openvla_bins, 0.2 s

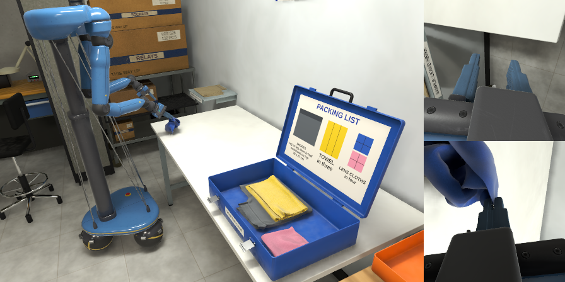R -289 -170 2040, 70 37 61, 50 -87 -4, 2. L -466 -314 2284, 62 65 44, -76 64 13, 41. Base. Camera 850, -7 -90 -43

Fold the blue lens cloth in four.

128 110 122 126 125 130 13 128 128 128 128 128 128 111 128 128 128
